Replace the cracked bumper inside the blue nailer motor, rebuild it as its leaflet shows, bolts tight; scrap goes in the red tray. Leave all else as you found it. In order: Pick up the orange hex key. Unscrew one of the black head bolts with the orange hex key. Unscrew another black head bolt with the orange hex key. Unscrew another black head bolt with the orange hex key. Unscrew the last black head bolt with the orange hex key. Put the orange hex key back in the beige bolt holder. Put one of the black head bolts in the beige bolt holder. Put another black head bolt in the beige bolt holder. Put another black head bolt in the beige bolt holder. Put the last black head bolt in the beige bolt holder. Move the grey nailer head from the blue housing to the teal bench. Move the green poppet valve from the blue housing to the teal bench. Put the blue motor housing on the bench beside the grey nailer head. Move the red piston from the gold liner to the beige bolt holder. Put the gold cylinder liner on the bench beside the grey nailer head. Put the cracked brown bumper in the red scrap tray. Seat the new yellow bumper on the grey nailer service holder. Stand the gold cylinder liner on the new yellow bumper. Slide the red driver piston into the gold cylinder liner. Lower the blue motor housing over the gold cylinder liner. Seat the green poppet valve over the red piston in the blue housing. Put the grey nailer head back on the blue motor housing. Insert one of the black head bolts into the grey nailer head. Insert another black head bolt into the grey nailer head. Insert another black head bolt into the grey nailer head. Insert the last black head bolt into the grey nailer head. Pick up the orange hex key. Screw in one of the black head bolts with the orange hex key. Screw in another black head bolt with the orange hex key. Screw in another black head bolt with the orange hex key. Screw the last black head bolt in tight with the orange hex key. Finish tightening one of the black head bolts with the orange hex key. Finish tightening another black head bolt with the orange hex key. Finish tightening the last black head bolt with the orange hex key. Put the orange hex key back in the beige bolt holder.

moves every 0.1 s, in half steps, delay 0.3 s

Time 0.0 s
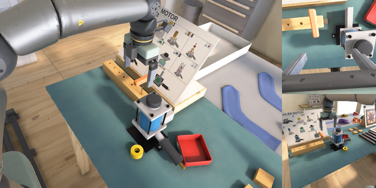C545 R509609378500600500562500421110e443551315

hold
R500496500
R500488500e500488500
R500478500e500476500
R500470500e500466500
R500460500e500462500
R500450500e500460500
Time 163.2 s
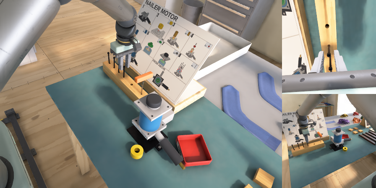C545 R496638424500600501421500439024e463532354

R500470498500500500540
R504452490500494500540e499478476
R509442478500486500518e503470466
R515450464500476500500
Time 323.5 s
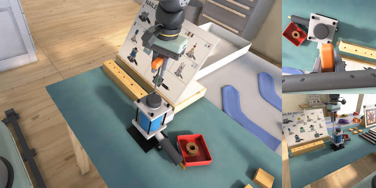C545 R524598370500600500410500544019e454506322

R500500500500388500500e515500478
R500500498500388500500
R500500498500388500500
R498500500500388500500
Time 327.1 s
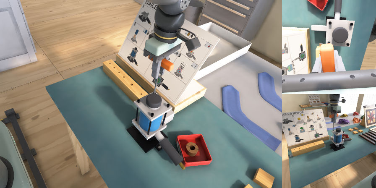C545 R524600369500600501424500435019e458507317

R500500500500552500500
R500498500500506500500
R500486500500490500500
R500472500500492500500
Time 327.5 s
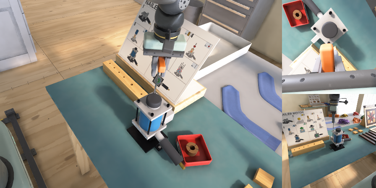C545 R524600370500600500400500507019e456507321

R500462498500488500500
R500460494500476500500
R500472488500446500500
R498484482500418500500
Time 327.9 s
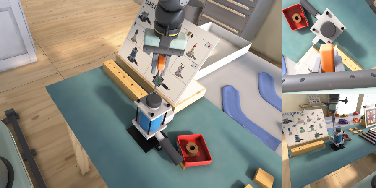C545 R524597370500600500400500507019e455506321

R497494476500402500500
R497496474500394500500e505494470
R497498474500390502500
R497498474500390502500
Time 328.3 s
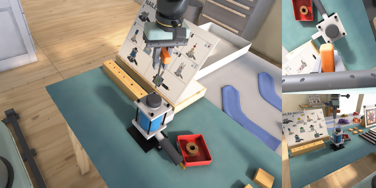C545 R524591367500600500405500469019e453504317

R495498476500390500500
R495498476500390500500
R497498474500390500500
R497498474500390500500
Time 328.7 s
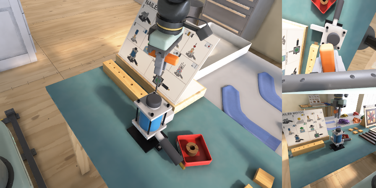C545 R523590361499600500457500409019e454503311

R497496474500390500500
R497498476500390500500
R497498476500390500500
R497498474500390500500
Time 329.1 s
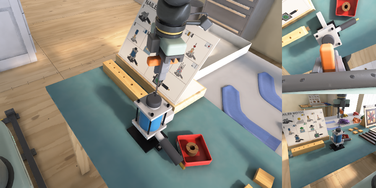C545 R522590356500600500539500408019e453502306

R495498474500390500500
R497498476500390500500e499496474
R497502480500390500500
R498510484500390500500
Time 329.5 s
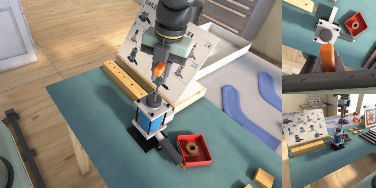C545 R522589350500600500594500467019e452501302

R498518494500388500500
R500522498500390500500
R500524500500396500500
R500520500500406500500
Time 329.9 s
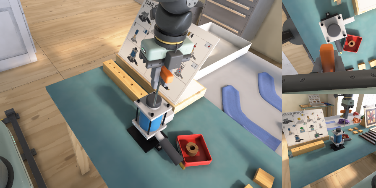C545 R521590346500600500588500548019e452500297

R500514500500430500500
R500510500502458500500
R500504500500480500500
hold
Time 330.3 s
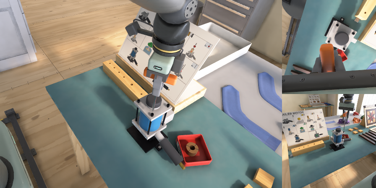C545 R521595346500600500528500596019e456501294

hold
hold
R500506500
R500512500
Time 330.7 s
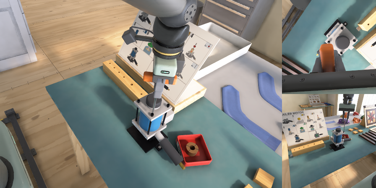C545 R521596346500600500508500600019e457502293

R500514500
R500512500
R500508500
hold
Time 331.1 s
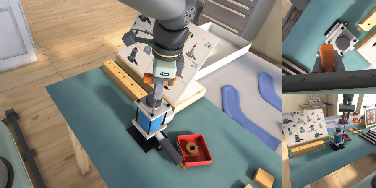C545 R521598346500600500509500600019e457502293

hold
R500502500500546500500
R500502498500594500500
R500502498500612500500
R500502498500614500500
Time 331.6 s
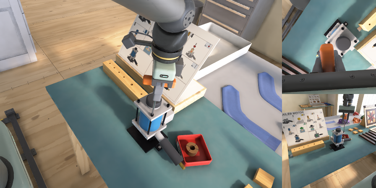C545 R521599346500600500509500600019e458502293

R500502500500614500500
R500502500498614500500
R500502500500614500500
R500502500500612500500e494500508
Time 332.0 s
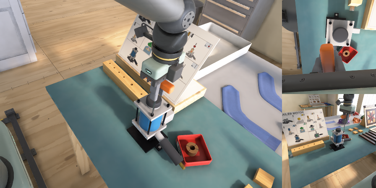C545 R521599345500600500576500565019e455501297

R500502500500614500500
R500502500500614500500
R500502500500612500500
R500502500500614500500
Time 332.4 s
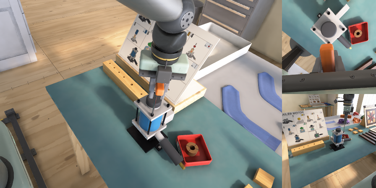C545 R521599345500600500599500485019e453501300

R500502502500614500500
R500502502500614500500
R500502502500612500500
R500502502500612500500
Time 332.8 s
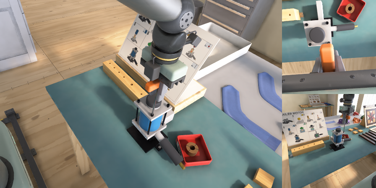C545 R521599345500600500553500415019e452501303

R500502502500614500500
R500502502500614500500
R500502502500612500500
R502502502500612500500
